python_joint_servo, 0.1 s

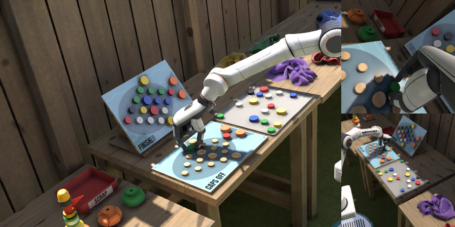R joints -42 31 82 -8 34 -11, 594 518 856, 1 -1 -100, 72 69 0, 17, tips 21 40 176, 22 93 178, 9 64 89, -15 61 80, -31 59 73. Torso joints 374. Base. Camera -575 1289 1764, 75 -46 -47, -58 -80 -16
arm.servo_j([-0.739, 0.544, 1.439, -0.132, 0.593, -0.193])
arm.gripper.move(0.017)
arm.move_thumb(0.021, 0.040, 0.176)
arm.move_index(0.022, 0.093, 0.178)
arm.move_middle(0.009, 0.064, 0.089)
arm.move_ring(-0.015, 0.061, 0.080)
arm.move_little(-0.031, 0.059, 0.073)
torso.move(0.374)
base.move(0.000, 0.000, 0.000)

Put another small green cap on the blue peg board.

arm.servo_j([-0.730, 0.520, 1.431, -0.152, 0.630, -0.188])
arm.gripper.move(0.019)
arm.move_thumb(0.021, 0.038, 0.176)
arm.move_index(0.022, 0.094, 0.178)
arm.move_middle(0.009, 0.062, 0.096)
arm.move_ring(-0.014, 0.059, 0.084)
arm.move_little(-0.031, 0.058, 0.077)
